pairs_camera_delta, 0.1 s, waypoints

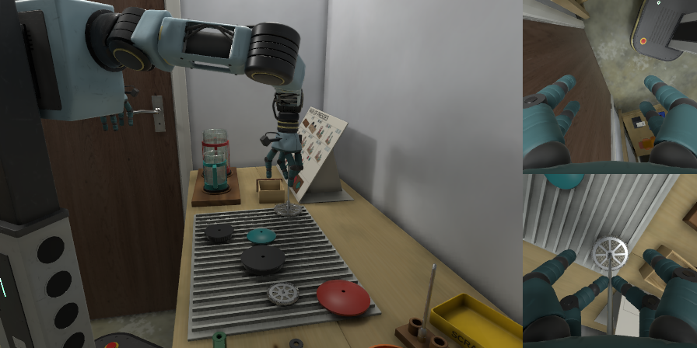R 67 9 965, -5 96 27, -61 -24 75, 78, tips 19 -47 131, 19 47 131, -19 9 129, -19 -8 129. L -511 -177 1182, 1 95 32, -17 31 -93, 80, tips 19 48 131, 19 -48 131, -19 -48 131, -19 48 131. Base. Camera 1201, -1 -95 -32

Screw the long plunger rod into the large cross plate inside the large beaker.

R: position x=-3 y=+0 z=+5 rotation rx=+0.1 ry=+16.9 rz=+5.8 grip=+1 thumb thumb_x=+0 thumb_y=+1 thumb_z=+0 index index_x=+0 index_y=+0 index_z=+0 middle middle_x=+0 middle_y=-13 middle_z=-7 ring ring_x=+0 ring_y=+13 ring_z=-7 | L: position x=+0 y=+0 z=+1 rotation rx=-0.1 ry=-0.9 rz=-0.3 grip=-1 thumb thumb_x=+0 thumb_y=+0 thumb_z=+0 index index_x=+0 index_y=+0 index_z=+0 middle middle_x=+0 middle_y=+0 middle_z=+0 ring ring_x=+0 ring_y=+0 ring_z=+0 | base forward=+0 left=+0 turn_left=+0.0
